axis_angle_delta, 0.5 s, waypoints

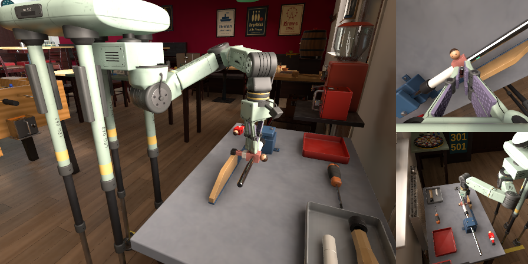R 593 17 879, 0 0 -100, -57 -82 0, 7. Base. Camera 700 -639 1177, -39 85 -36, 91 41 -1

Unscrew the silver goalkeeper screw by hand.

position: -0.1 -0.7 0.0; rotation: 0.00 0.00 1.00 68.6; gripper: 0.5
base: 0.0 0.0 0.0
